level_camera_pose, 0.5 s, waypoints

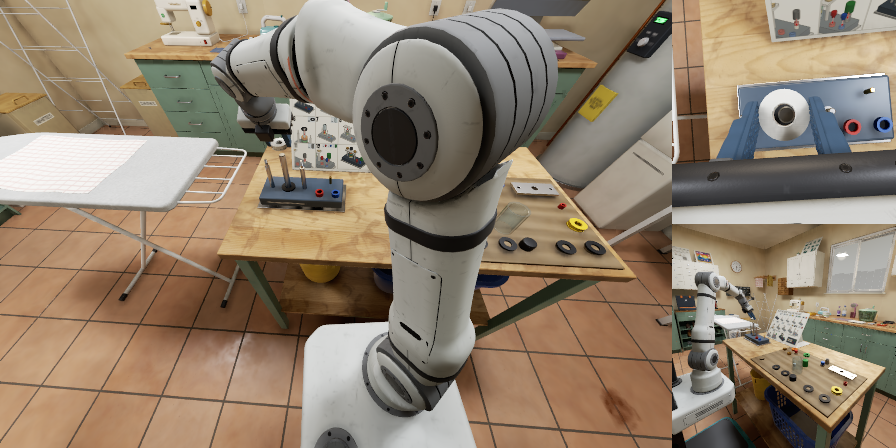R -153 323 550, 4 86 50, 100 0 -7, 42. Base. Camera 527, 0 77 63, 100 0 0
R462581388504586550600500493042 B500500500

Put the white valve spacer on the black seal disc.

R462601388504586550600500493033
